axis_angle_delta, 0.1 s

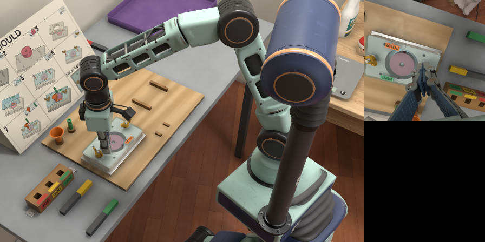R 378 324 88, 1 0 -100, -70 71 0, 0. Base. Camera -339 754 1124, 46 -47 -75, -71 -71 1

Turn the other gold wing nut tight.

position: -0.7 2.5 0.0; rotation: -0.09 0.08 0.99 4.0; gripper: 0.0
base: 0.0 0.0 0.0
